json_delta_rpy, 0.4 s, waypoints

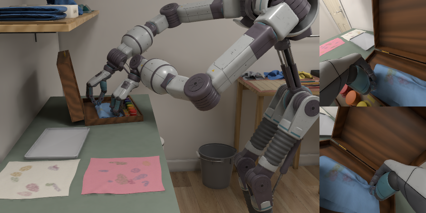R 846 -244 34, 0 0 -100, 98 20 0, 0, tips 22 52 151, 29 71 154, 6 68 153. L 744 -74 32, 21 -26 -94, -49 -86 12, 4, tips 22 -46 153, 30 -70 155, 6 -70 154. Base. Camera 712 1601 553, -10 -95 -29, -99 11 0

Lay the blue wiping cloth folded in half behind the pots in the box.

{"right": {"position": {"x": 0.5, "y": 0.1, "z": -0.6}, "grip": 0.23, "thumb": {"thumb_x": -0.9, "thumb_y": -17.3, "thumb_z": 1.8}, "index": {"index_x": 1.2, "index_y": 10.6, "index_z": 0.8}, "middle": {"middle_x": 0.0, "middle_y": 13.6, "middle_z": 1.9}}, "left": {"position": {"x": 0.3, "y": 0.0, "z": -3.2}, "grip": 0.06, "thumb": {"thumb_x": 0.1, "thumb_y": 0.2, "thumb_z": 0.0}, "index": {"index_x": 0.0, "index_y": -0.2, "index_z": 0.1}, "middle": {"middle_x": -0.4, "middle_y": -6.8, "middle_z": 3.0}}, "base": {"forward": 0.0, "left": 0.2, "turn_left": 0.0}}
